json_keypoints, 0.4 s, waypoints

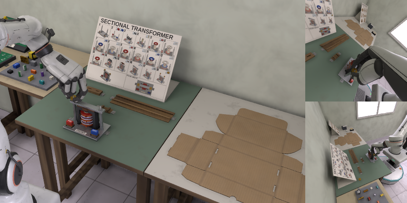R 495 11 130, 1 0 -100, 4 -100 0, 12, tips 23 49 176, 35 83 178, 8 83 177, -14 61 79, -31 59 72. Base. Camera -436 -604 899, 77 24 -58, 33 -94 5
{"arm": {"points": [493.6, 11.4, 249.7, 494.5, 27.4, 129.7, 495.9, -4.9, 129.7], "thumb": [22.6, 49.4, 176.2], "index": [35.0, 83.0, 178.0], "middle": [8.3, 83.2, 177.3], "ring": [-14.4, 60.7, 79.4], "little": [-31.2, 59.1, 72.2]}, "base": [0.0, 0.0, 0.000]}

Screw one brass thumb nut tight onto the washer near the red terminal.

{"arm": {"points": [496.7, 9.8, 249.7, 503.6, 17.4, 129.7, 489.3, 3.0, 129.7], "thumb": [25.4, 80.0, 164.1], "index": [30.9, 66.5, 171.8], "middle": [7.9, 69.6, 170.7], "ring": [-14.6, 61.1, 78.9], "little": [-30.4, 58.8, 72.1]}, "base": [-0.1, 0.0, 0.000]}
